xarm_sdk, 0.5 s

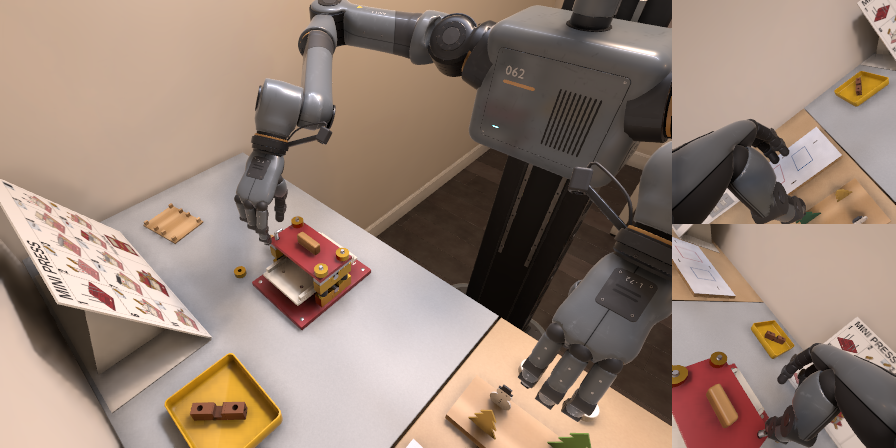R 562 -269 161, 0 -1 -100, 93 36 0, 29, tips 16 15 124, 26 77 125, 6 44 75, -13 40 66. L 535 218 255, 0 -1 -100, -100 0 0, 58, tips 17 -9 124, 27 -84 125, 6 -84 125, -16 -84 121. Base. Camera 848 213 666, -50 -53 -68, -71 71 -3
right.set_servo_cartesian([562.1, -269.2, 161.2, -180.0, 0.4, 111.2])
right.set_gripper_position(255)
right.move_thumb(16.2, 15.1, 123.5)
right.move_index(26.3, 76.9, 124.9)
right.move_middle(5.6, 43.9, 74.6)
right.move_ring(-13.1, 40.4, 66.1)
left.set_servo_cartesian([534.9, 217.8, 255.2, 179.9, -0.5, -90.0])
left.set_gripper_position(514)
left.move_thumb(17.2, -9.5, 123.7)
left.move_index(26.9, -83.9, 124.6)
left.move_middle(5.6, -84.2, 124.7)
left.move_ring(-15.9, -83.8, 120.6)
base.move(0.0, 0.0, 0.0)

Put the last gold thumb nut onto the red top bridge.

right.set_servo_cartesian([610.7, -342.1, 74.0, -180.0, 0.6, 110.5])
right.set_gripper_position(253)
right.move_thumb(16.1, 14.9, 123.1)
right.move_index(26.0, 76.9, 124.9)
right.move_middle(5.6, 44.1, 74.7)
right.move_ring(-13.1, 40.3, 66.8)
left.set_servo_cartesian([535.7, 217.1, 255.0, 179.9, -0.5, -90.0])
left.set_gripper_position(513)
left.move_thumb(17.4, -8.9, 123.4)
left.move_index(26.5, -84.1, 124.6)
left.move_middle(5.6, -83.4, 124.8)
left.move_ring(-15.7, -84.0, 120.7)
base.move(0.1, 0.0, 0.0)
